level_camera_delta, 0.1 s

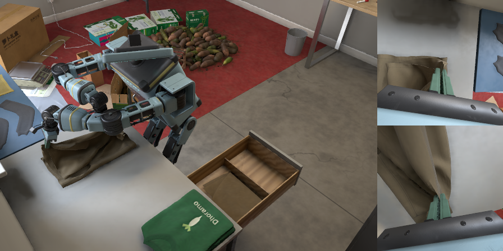R -442 1296 1366, -1 100 -1, -50 1 87, 3. L -703 1261 1209, -33 94 -9, -52 -10 85, 4. Base. Camera 1558, 1 68 74, 100 -2 0

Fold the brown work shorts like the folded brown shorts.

R497514505501503499498 L492520505500501502496 B500500500
